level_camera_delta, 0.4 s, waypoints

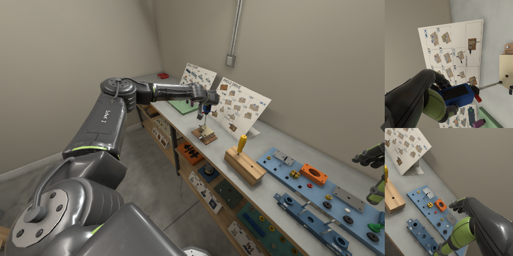R 408 282 157, 0 100 0, 58 0 81, 96, tips 15 -12 123, 21 106 124, 4 106 125, -13 107 122, -28 104 102. L 94 377 680, -14 61 78, -99 -6 -13, 36, tips 16 -21 124, 20 -72 125, 4 -71 125, -14 -70 122, -28 -70 109. Base. Head 36 40. Camera 597, 0 64 77, 100 0 0

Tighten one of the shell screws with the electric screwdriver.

R500500501500500500500t500500500 L498508501499501500485t505461486i500523493m500512496r500505499l501503500 B500500500 E501500
